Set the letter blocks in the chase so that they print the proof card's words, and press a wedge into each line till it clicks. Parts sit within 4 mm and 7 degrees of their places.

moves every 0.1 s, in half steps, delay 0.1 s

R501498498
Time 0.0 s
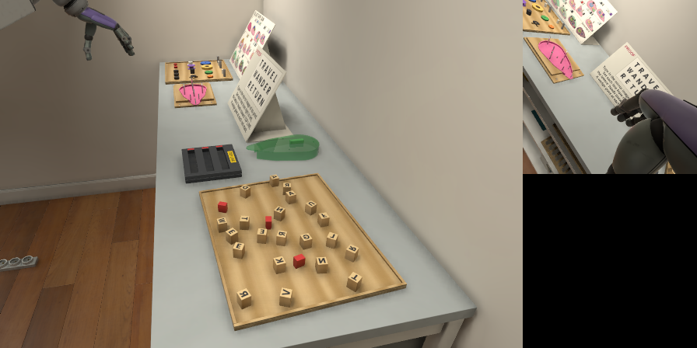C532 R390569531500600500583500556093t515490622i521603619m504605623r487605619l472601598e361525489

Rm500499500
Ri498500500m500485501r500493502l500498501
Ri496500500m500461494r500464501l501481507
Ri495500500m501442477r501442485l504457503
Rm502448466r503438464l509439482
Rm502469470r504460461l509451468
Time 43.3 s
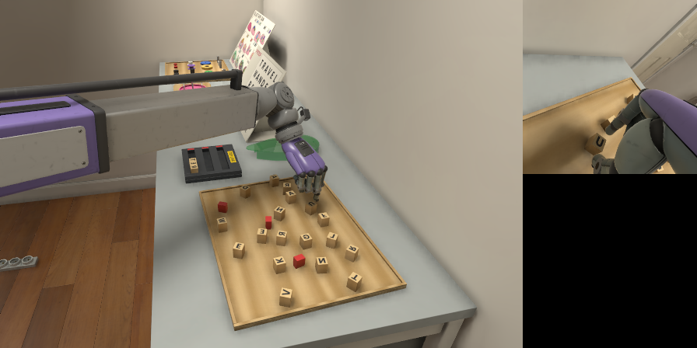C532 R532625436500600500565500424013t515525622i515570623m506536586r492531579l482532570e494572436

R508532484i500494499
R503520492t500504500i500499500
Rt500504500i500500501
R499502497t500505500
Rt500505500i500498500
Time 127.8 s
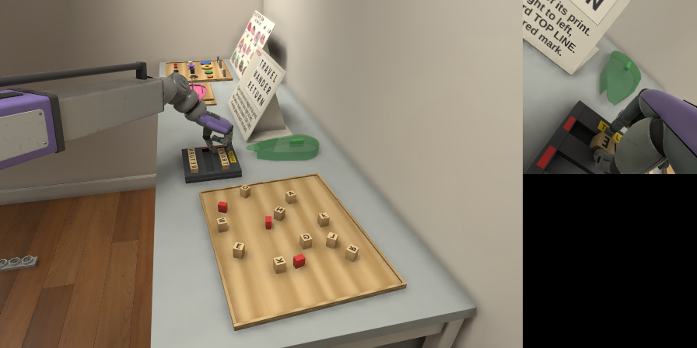C532 R473630498502600499598498520003t516531622i516566623m507532573r492529567l483531559e436576465

Rt500494500m500500505r500500504l500499505
Ri499503500m500503510r500500505l499501509
Rt499498500r500500505
Rm500502506r500501503
Rm499501503r499501503l500501504
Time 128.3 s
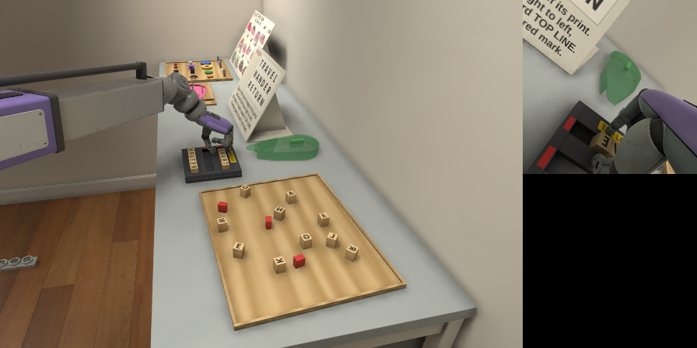C532 R472630498502600499598498520013t515525622i515570623m507535583r492529574l482531567e436576465

R501480496m499501503l500501504
R504458493500498500500r499501502l500501502
R522448465500490500500m500501502r500501502l501501502
R547454429499480502500
R568464401499474502500r500501501l501500501
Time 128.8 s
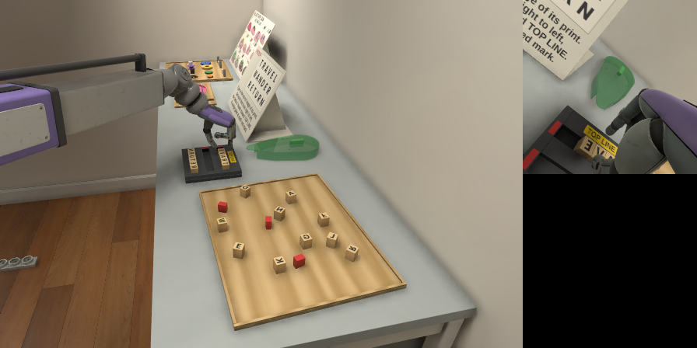C532 R476623493502600499597499525013t515525622i515570623m506536586r491531577l482532570e438570462

R575474390502470501500
R579484387502468501500
R579488385500468500500
R581492386500470500500
R579494385500470500500
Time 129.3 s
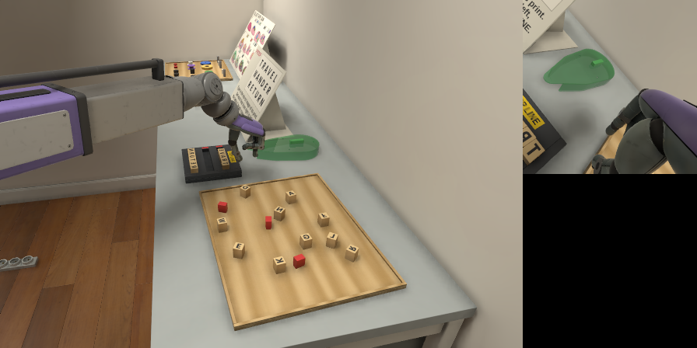C532 R498618463501600500585500553013t515525622i515570623m506536587r491531578l482532570e461564425

R579498385500470500500
R579500385500468500500
R582504384500468500500
R581506386500468500500
R579510385498470499500
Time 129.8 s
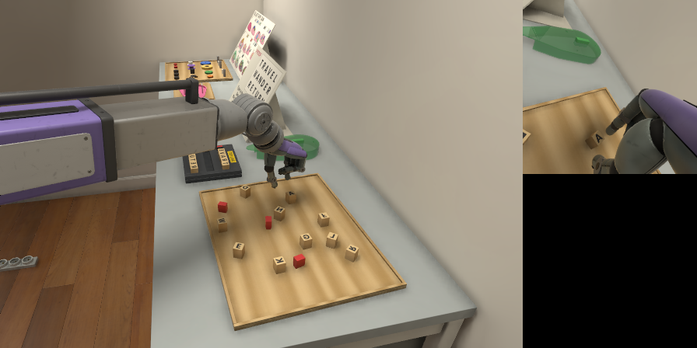C532 R519619434500600500567500574013t515525622i515570623m506536587r491531578l482532570e484565395

R579514387498470499500
R575518392500470500500
R570520399500472500500
R556518416500476500500
R540514440497482501500
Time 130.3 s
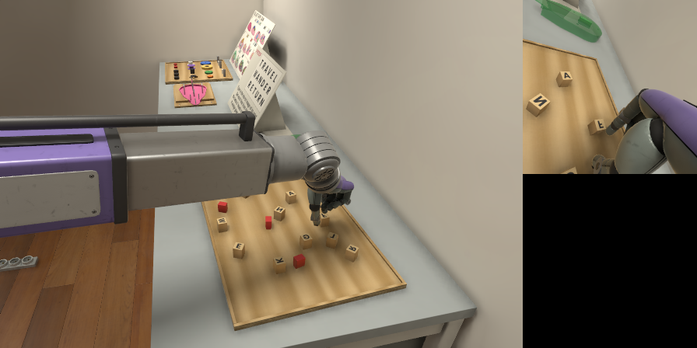C532 R537623410501600500548500588013t515525622i515570623m506536587r491531578l482532570e502569375

R522508465
R510502484500498500500
hold
hold
R501516504t500502500i500499500
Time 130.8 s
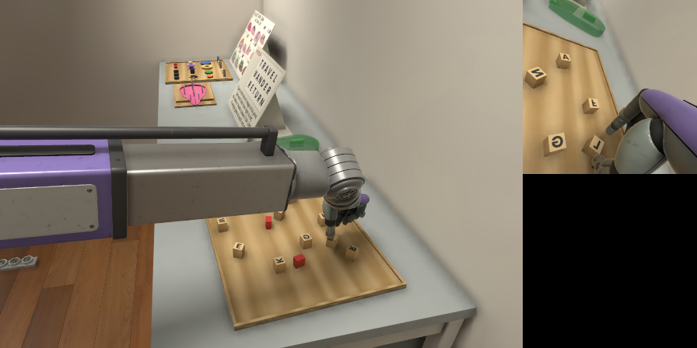C532 R541625403500600500543500590013t515525622i515570623m506536587r491531578l482532570e510571367

R501534509498502499500t500505500i500496500
R502534507t500506500i500495500
R499520502t500506500i501495500
R498508499t500505500i501495500
Rt500505499i501495499
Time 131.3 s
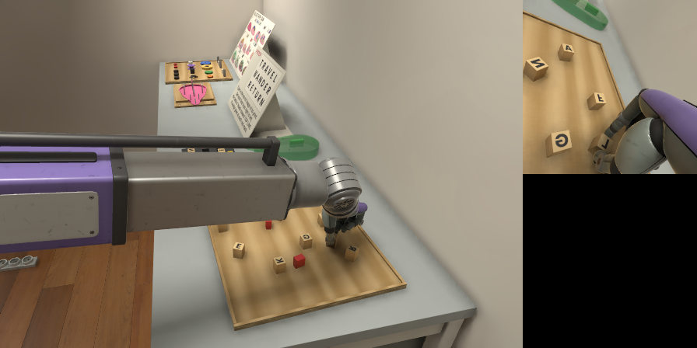C532 R542632405500600499543501590004t515531622i516565623m506536587r491531578l482532570e510576369

Rt500501499i500499500
Rt501506498i501495499m500500499r500500498l501500499
Rt501508497i501492498m500498496r500499496l501499496
Rl502499496
Rm500498496r500499496l502499496
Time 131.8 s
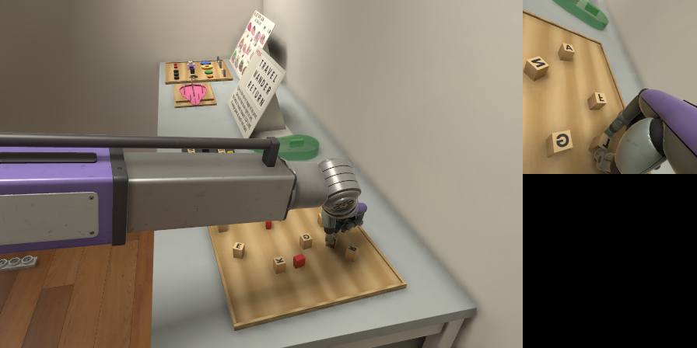C532 R542632405500600499543501590001t515533622i516563622m506535584r491531575l482531567e510576369

Ri501493499m500498496r500499496l502500496
Rm500498496r500499496l501499496
R499486497m500499496r500499496l501499496
R499462497t501506498m501499496r500499496l500500497
R489444513502504501500
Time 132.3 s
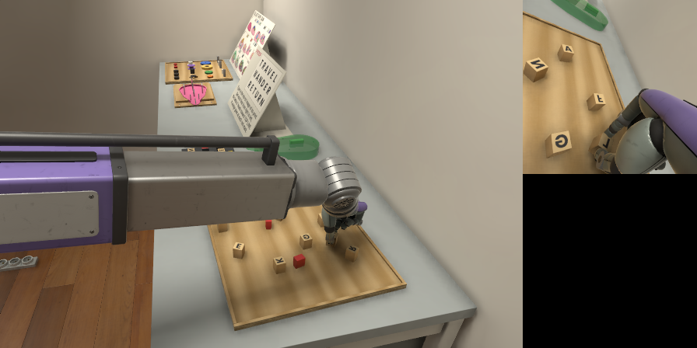C532 R542628405500600499543501590000t515532622i516563622m506533578r492529571l484530561e510573369

R469440542503512499500t501507498m500499496r500499496l500501499
R448450573505520498500
R431470591505524498500
R425484603505526498500i500494499m500501498r500500497l501500500
R421492606506528496500
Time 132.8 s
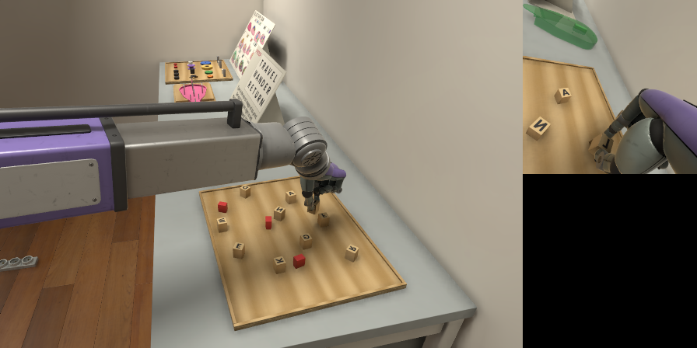C532 R528618423502600502558497581000t515532622i516563622m507532574r492528568l483531559e493565384

R421494608506528496500
R421494606506528496500
R421496606506528496500
R421498606506528496500
R424498605504526495500
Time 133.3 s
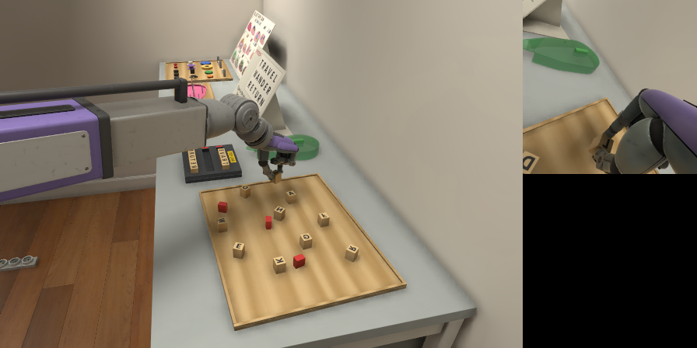C532 R508618452507600505577492564001t515532622i516563622m507533573r492528567l483531559e469566410

R423498607504526495500
R421498606506528496500
R421498606506528494500
R424498605504528493500
R423500607502528494500
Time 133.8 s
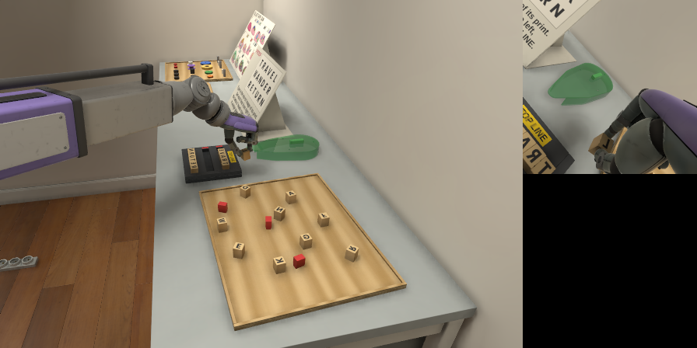C532 R488618480513599506589485543001t515532622i516563622m507533573r492528567l483531559e446568439

R425502603504526495500
R429504596504524495500
R441510579501520496500
R458520555501516498500
R478520528501510498500
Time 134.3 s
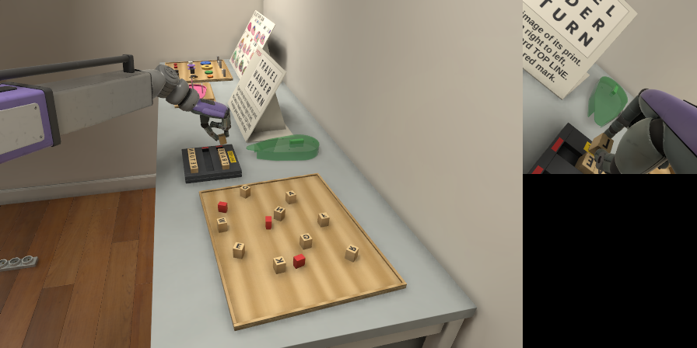C532 R471621502518598504595481524001t515532622i516563622m507533573r492528567l483531559e429572466

R490508509
hold
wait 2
R501498498
hold
R501498498
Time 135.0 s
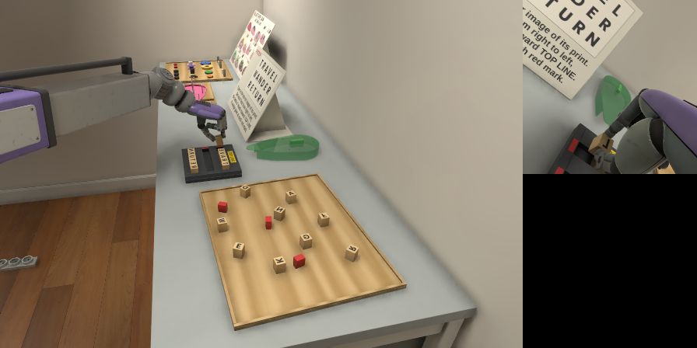C532 R470622504519598504596481522001t515532622i516563622m507533573r492528567l483531559e428574468

R503498499
hold
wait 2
R499498496
R499504496
R499508497501500498500
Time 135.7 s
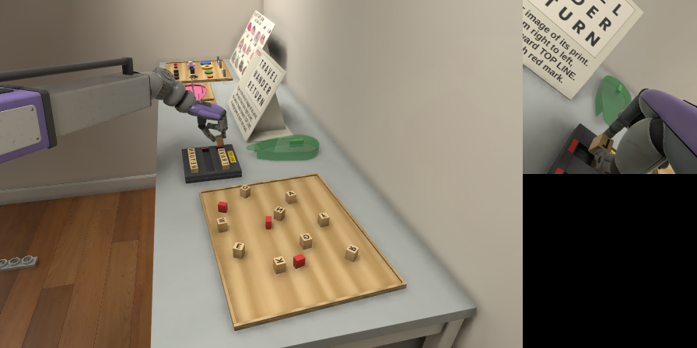C532 R471623504519598504596481522001t515532622i516563622m507533573r492528567l483531559e428575468

R499510497499500496500
R499508497
R499510497
R499510497
R499510497
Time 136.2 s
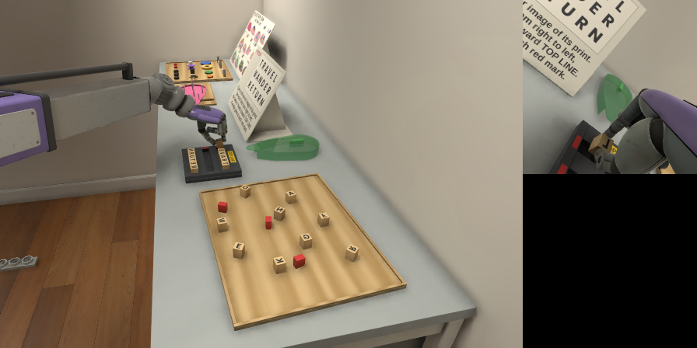C532 R470626504521598504595479522001t515532622i516563622m507533573r492528567l483531559e427578468

R499508497
R499504497
R497500497
R495500496
R499502497499498510500
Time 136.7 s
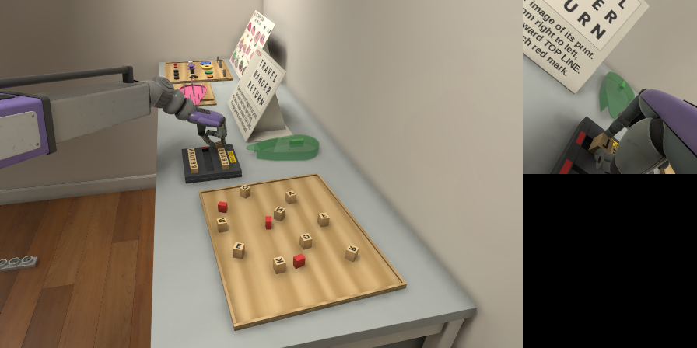C532 R470628504521598504595479522001t515532622i516563622m507533573r492528567l483531559e427579468

R506504500495498521500
R510504501493500527500
R509506499494500523500
R506502494497500516500
R506500489
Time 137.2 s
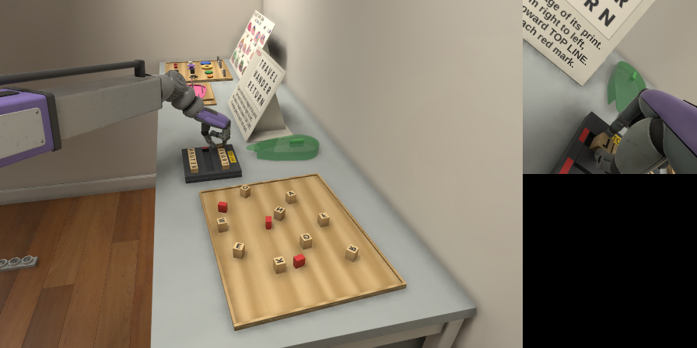C532 R471630504503600499597497523001t515532622i516563622m507533573r492528567l483531559e435576470

R503500491
hold
hold
R499498497
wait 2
Rt501506499i501494499
Rt500502500i500498500r500500499
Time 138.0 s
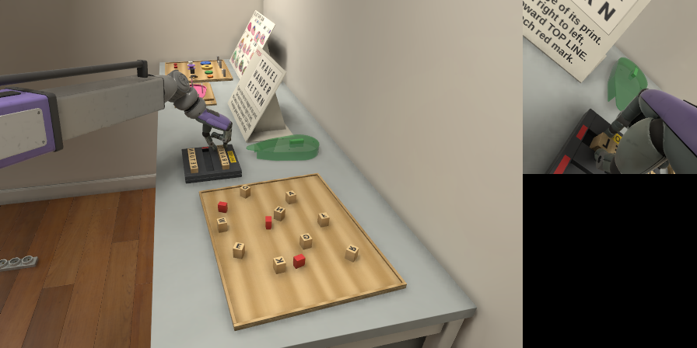C532 R471630503502600499597498523001t515532622i516563622m507533573r492528567l483531559e436576470

Rt500500499i500501500r500500501l500500501
Rt500500499r499500500l499500500
Rt500499499i500501500r500500499l500500499
Rt500499500i500501500r500500499l501500500
Rt500498500i499503500l501500500
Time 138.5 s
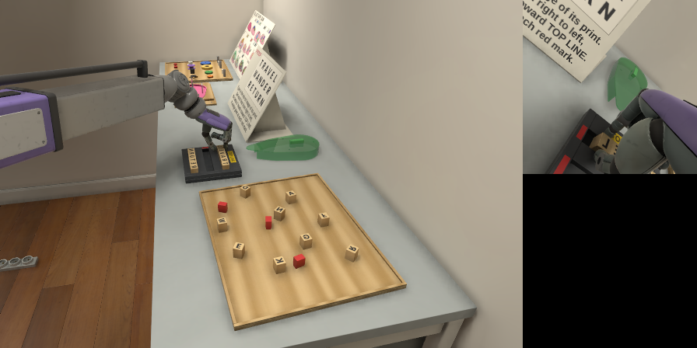C532 R472630503502600499597498523003t515530621i516564623m507533573r492528567l483531558e436576470

Rt500495500i499507500m500500503r500500502l500500502
Ri500506500m500501503r500500504l500499505
Ri500503500m500500507r500500505l499501509
Ri500501500m500500507l499501506
Rm500501506r500501503l500501504
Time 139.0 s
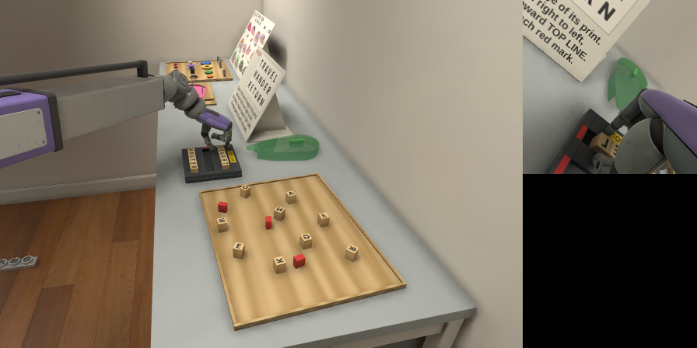C532 R472630503502600499597498523011t515526621i515570623m507533578r492528572l482531564e436576470

R501496498m500501505r499501503l500501502
R500478494l500501502
R500456487m500501503r499501502l500501502
R503448454r500501502l500501502
R506454413502498501500m499501502l500501502
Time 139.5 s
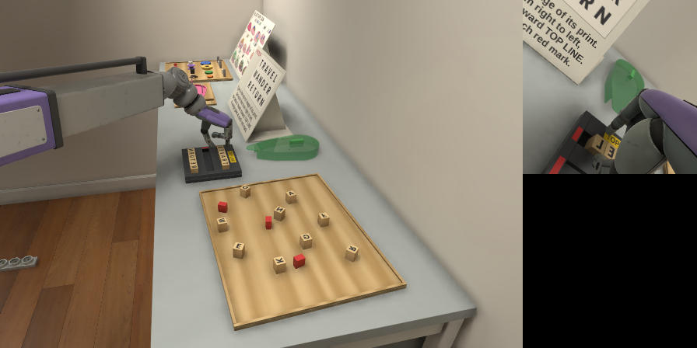C532 R472625501502600499597498523012t515525621i515571623m507534585r491530576l482532568e436570466

R511464381502496501500m499501501r500501502
R512474365500496500500m500502501r500501501
R511484362499496502500
R512488360499496502500m500501501l501500502
R513496363499496502500
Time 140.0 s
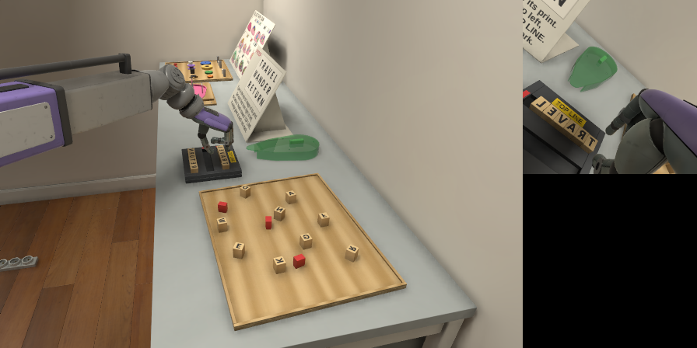C532 R474618473502600500596498526013t515525621i515571623m506536586r491531578l482533569e437565439

R511504362499496502500l500500501
R511512362497496501500
R511516362497496501500
R512522371499496502500
R513522382
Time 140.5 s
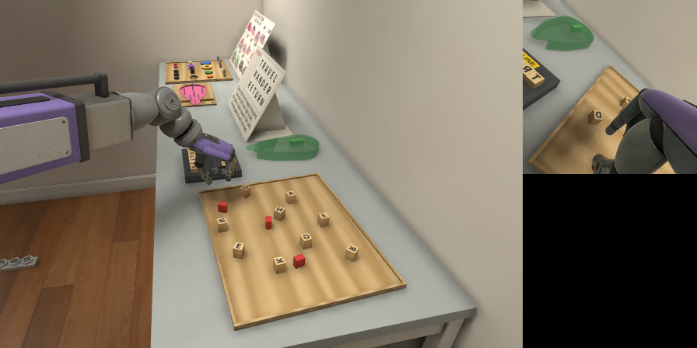C532 R478621434500600500595500531013t515525621i515570623m506536587r491531578l481533570e439566399

R509518406498498499500
R507514430498498499500
R503508461
hold
hold
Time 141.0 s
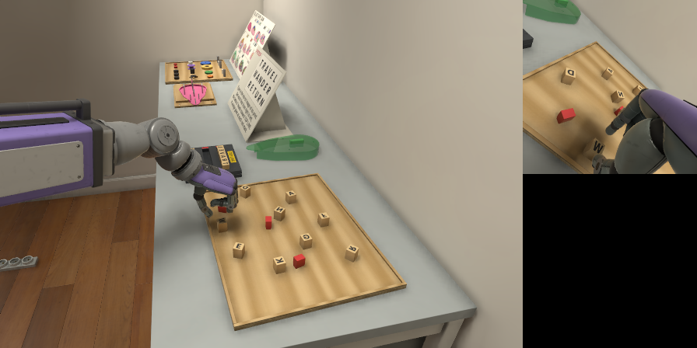C532 R480625416500600500595500532013t515525621i515570623m506536587r491531578l481533570e439569385

hold
hold
hold
R503518497500502500500i500498500
R505536498500504500500t500503501i500495500
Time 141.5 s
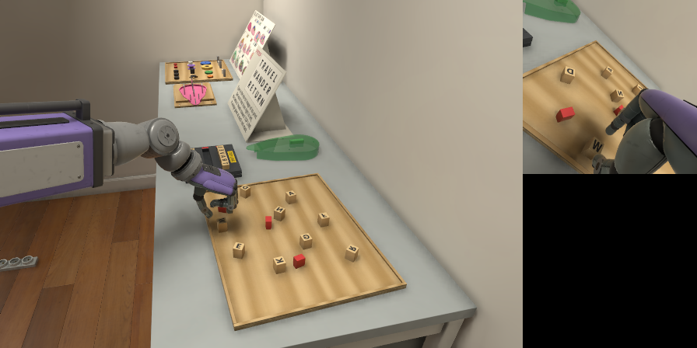C532 R480626416500600500595500532013t515525621i515570623m506536587r491531578l481533570e439570385

R505536498t500504501i501494500
R503520499i501494499
R501508498t500505500i501495499
Rt500505500
Rt500505500i499503501
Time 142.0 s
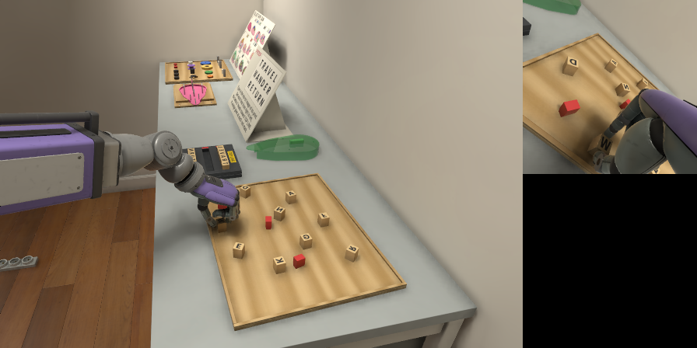C532 R481632416500600500595500531004t515530622i516563622m506536587r491531578l481533570e440574386

Rt500504498i499502500m500500499r500500499l501500500
Rt500506497i500496499m500498496r500499496l501499497
Rt500504498l502499496
Rt500504499i501493499m500498496r500499496
Rm500498496r500499496l502499496
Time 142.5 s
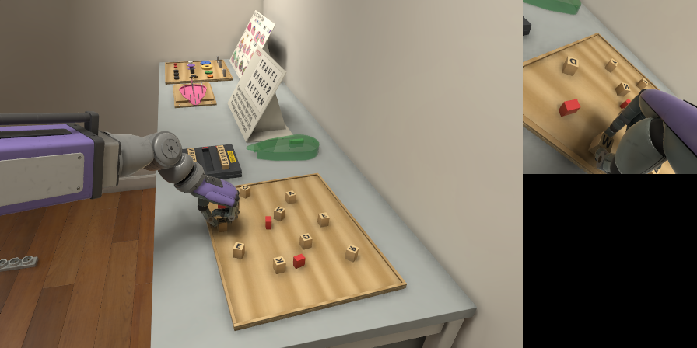C532 R481632416500600500595500531002t515533621i515564622m506535583r492531575l483532567e440574386

Rm500498496r500499496l501499496
R501486498t501505498m501499496r500499496
R501464498t501506498m501499496r500499496l501500497
R495446513503502499500m500499496r500499496l501500497
R488438542503502497500m500499496r500499496
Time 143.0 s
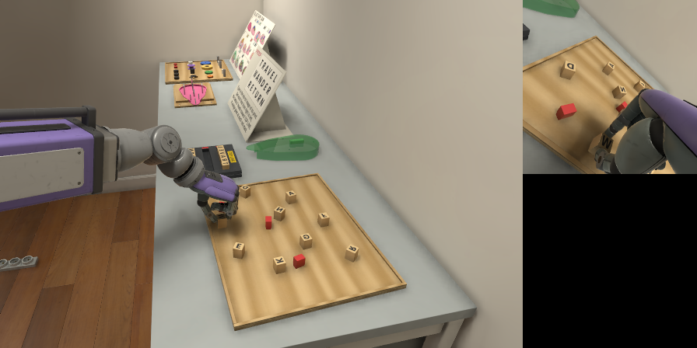C532 R481625417500600500595500530001t515532621i516564622m507533577r492529570l484531561e439569386

R480448576503502492500
R476468602503504491500m500500497r500500497l500500499
R471486615504506489500
R470494619504504489500
R469496621505504487500
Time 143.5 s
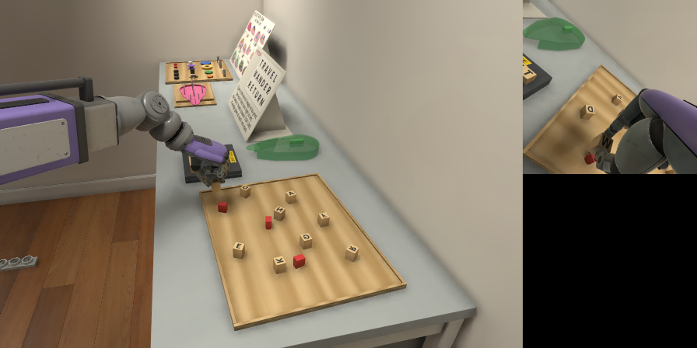C532 R474618443509600502596491526001t515532621i516564622m507533573r492529567l483531559e432566409

R468498620505504487500t500505499m500500499r500501498
R469502616506504489500
R472506607505504491500
R477512587503504491500
R484520560503502492500
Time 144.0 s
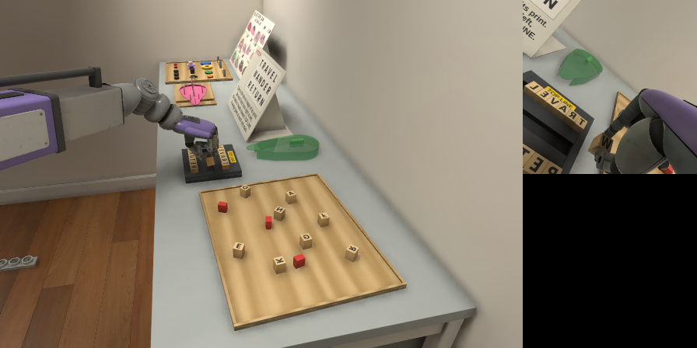C532 R467619472519598504596481522001t515532622i516563622m507533573r492529566l483531559e423571437

R492520531
hold
R498502499
hold
hold
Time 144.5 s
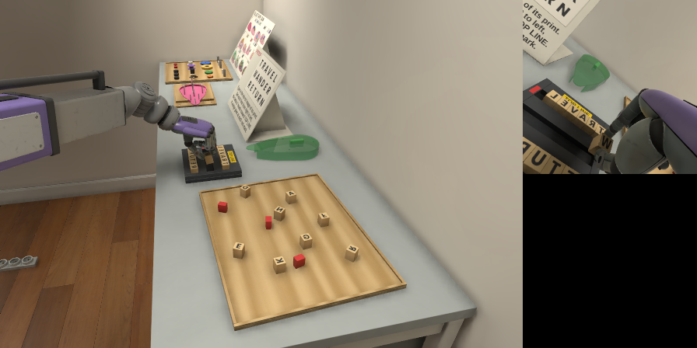C532 R466622476520598505595479522001t515532622i516563622m507533573r492529566l483531559e422574441

hold
R501502498
R501506498
R501510498501500498500
R501510498
R501510498
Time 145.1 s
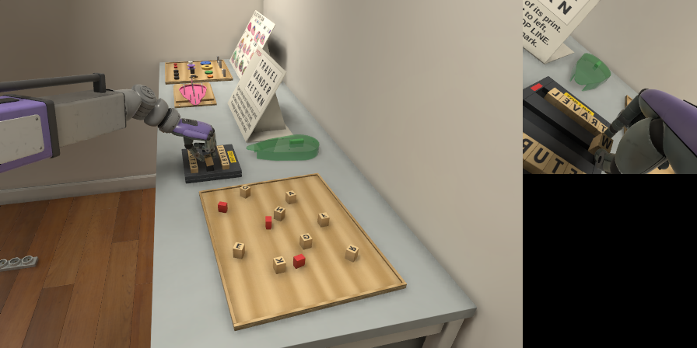C532 R466624476521598505595478522001t515532622i516563622m507533573r492529566l483531559e422576441

R501510498
R501510498
R501508498
R499506497
R497504497
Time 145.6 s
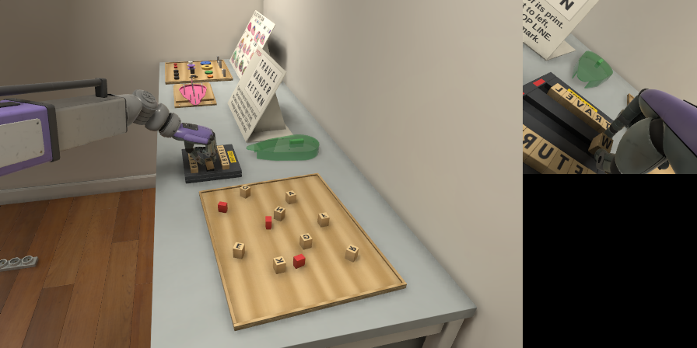C532 R466627477521598505595478522001t515532622i516563622m507533573r492529566l483531559e422578441

R495502496
R497500497501500504500
R503502499497500514500
R508504501494500523500
R510506501493500525500i501493499r499500498
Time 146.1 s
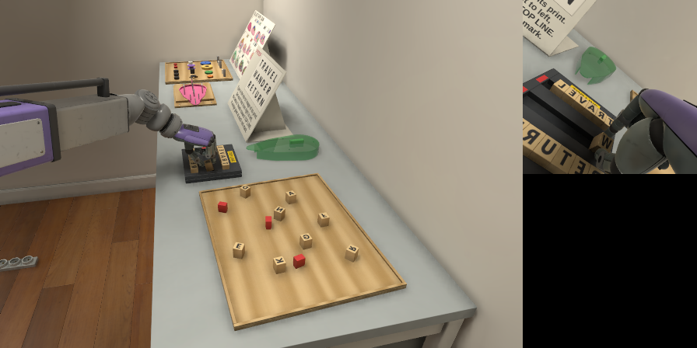C532 R466629476513599503597487522001t515533622i516564622m507533573r492529566l483531559e425577442

R509506499495500521500
R506502494498500512500
R505500491
R502500494
R499500497
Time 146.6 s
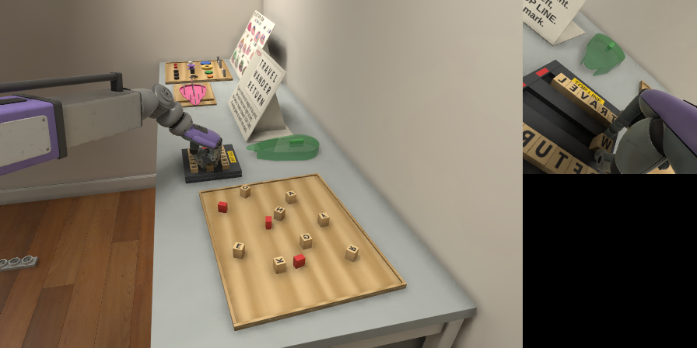C532 R467630476503600501598497522001t515532622i516563622m507533573r492529566l483531559e430575442

R499500497
hold
hold
Ri501496499
Rt500502500i500498500r500500499
Rt500499500i500501500r500500501l500500501
